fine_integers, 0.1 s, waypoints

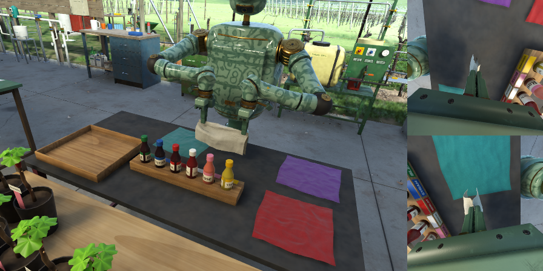R 363 -42 165, 0 0 -100, -100 -2 0, 2. L 361 160 163, -1 -1 -100, 100 1 -1, 2. Base. Camera 1329 430 666, -79 -38 -48, -46 89 5
36284,-4198,16549,-22464,21948,63,220,36083,15967,16280,22063,22318,-168,194,0,0,0

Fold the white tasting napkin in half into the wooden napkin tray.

36292,-4333,16446,-22396,22040,135,0,36076,15905,16249,22080,22340,-96,0,1761,-8159,-278
